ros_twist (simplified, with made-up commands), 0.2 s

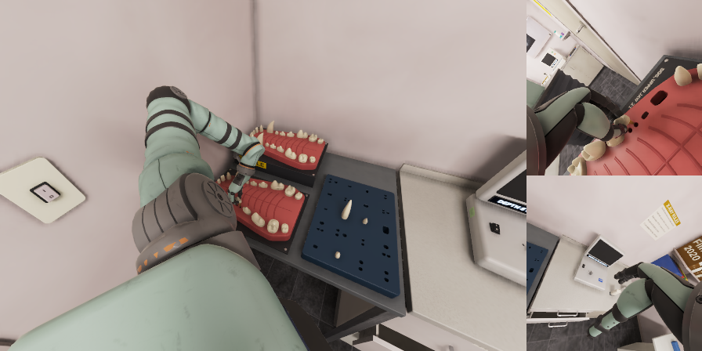R 429 -172 624, 0 0 -100, 100 0 0, 81, tips 13 -10 103, 18 89 104, 3 90 105. L 184 507 55, 0 0 -100, 89 46 0, 10, tips 13 -27 104, 20 -50 106, 5 -49 106. Base. Head 58 44. Camera 35 72 608, 38 62 -69, 85 -52 0

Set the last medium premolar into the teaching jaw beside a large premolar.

right_twist: {linear: {x: 0.000, y: 0.000, z: 0.000}, angular: {x: 0.00, y: 0.00, z: 0.00}}
right_gripper: {position: 0.081}
right_thumb: {thumb_x: 0.000, thumb_y: 0.000, thumb_z: 0.000}
right_index: {index_x: 0.000, index_y: 0.000, index_z: 0.000}
right_middle: {middle_x: 0.000, middle_y: 0.000, middle_z: 0.000}
left_twist: {linear: {x: 0.005, y: 0.006, z: -0.028}, angular: {x: 0.00, y: 0.00, z: 0.00}}
left_gripper: {position: 0.000}
left_thumb: {thumb_x: 0.004, thumb_y: -0.035, thumb_z: -0.013}
left_index: {index_x: -0.003, index_y: 0.015, index_z: -0.004}
left_middle: {middle_x: 0.003, middle_y: 0.013, middle_z: -0.009}
cmd_vel: {linear: {x: 0.000, y: 0.000}, angular: {z: 0.00}}
head: {pan: 0.00, tilt: 0.00}
